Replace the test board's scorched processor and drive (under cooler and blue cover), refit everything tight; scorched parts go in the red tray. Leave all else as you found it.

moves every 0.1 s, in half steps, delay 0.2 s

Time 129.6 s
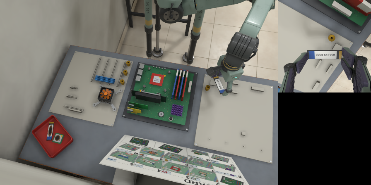C564 R561702355500600500468500595079e603654434

R397502495501454502500e484502434
R395500496500454500500e479498431
R395500496498454501500e473500427
R397500495499456503500e468502424
R399500494501456502500e462506420
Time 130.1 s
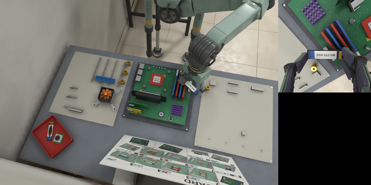C564 R529702354501600500428501569079e597652415

R399500496500456500500e455498423
R395500496500454500500e448500421
R399502496499456503500e446512421
R414520496499462503500e453524430
R435536497501470502500e462516452
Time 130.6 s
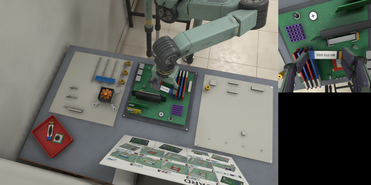C564 R504702353501600500407500538078e584653393

R463538498500484500500e481510475
R489528499498494501500
R500514500
hold
hold
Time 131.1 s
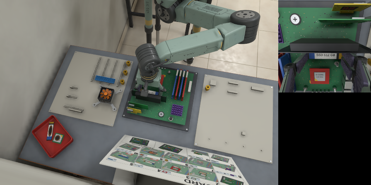C564 R495710353500600500403500524079e578656386

R502506499
R502510499
R500510500
R500508500
hold
hold
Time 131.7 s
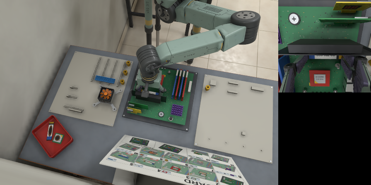C564 R495712352500600500403500524078e579657386

hold
R500500500500500500510
R500500500500500500505
hold
hold
